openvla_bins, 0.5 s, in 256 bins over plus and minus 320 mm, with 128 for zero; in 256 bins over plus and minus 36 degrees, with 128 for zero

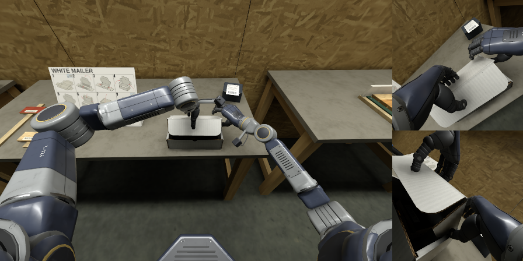R 103 -60 702, -41 8 91, -48 -86 -14, 43, tips 15 19 124, 21 77 125, 4 77 125, -13 78 122, -28 80 109. L -8 -41 620, 0 68 74, -9 73 -67, 58, tips 15 -14 124, 21 -89 126, 4 -86 125, -13 -85 121, -27 -87 109. Base. Head 0 48. Camera 590, 0 -67 -74

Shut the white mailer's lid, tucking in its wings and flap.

128 128 128 128 128 128 171 128 128 128 128 128 128 128 128 128 128 128 128 128 128 128 128 129 130 157 130 126 126 128 127 128 128 129 128 128 129 128 128 129 128 128 129 128 128 128 128 128 128
